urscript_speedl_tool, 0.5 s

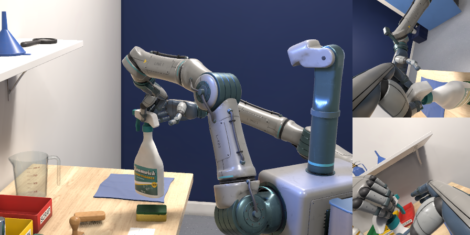R -43 446 1809, -60 29 -75, -80 -13 59, 85, tips 15 -2 122, 21 98 121, 4 98 123, -12 98 120, -28 97 101. L -72 430 1752, -29 92 27, -69 0 -72, 18, tips 16 -24 121, 21 -57 122, 4 -57 122, -12 -56 119, -27 -54 107. Camera 1656, 1 24 97, 100 -2 0

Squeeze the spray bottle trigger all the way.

speedl(in_tool([0.000, 0.000, 0.000, 0.00, 0.00, 0.00]), a=5) # right
rq_move(20) # right
set_thumb([0.000, 0.000, 0.000]) # right
set_index([0.000, 0.000, 0.000]) # right
set_middle([0.000, 0.000, 0.000]) # right
set_ring([0.000, 0.000, 0.000]) # right
set_little([0.000, 0.000, 0.000]) # right
speedl(in_tool([0.002, 0.000, -0.003, 0.00, 0.00, 0.00]), a=5) # left
rq_move(247) # left
set_thumb([0.000, 0.000, 0.000]) # left
set_index([0.000, 0.000, 0.000]) # left
set_middle([0.001, 0.003, 0.000]) # left
set_ring([0.000, 0.000, 0.000]) # left
set_little([0.000, 0.000, 0.000]) # left
